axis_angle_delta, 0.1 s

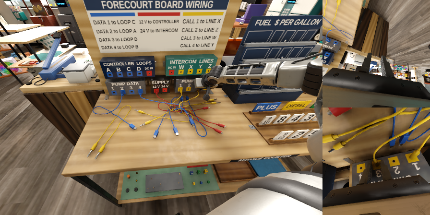R 574 -471 73, 61 -20 -76, 32 95 0, 24. L 446 330 240, 64 0 -76, -1 100 0, 27. Base. Head -23 43. Camera 116 -33 471, 67 -29 -68, -39 -92 0

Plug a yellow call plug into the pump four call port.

right position: -1.1 0.4 1.4; rotation: 0.12 0.29 -0.95 1.6
left position: 0.0 0.0 0.0
base: 0.0 0.0 0.0
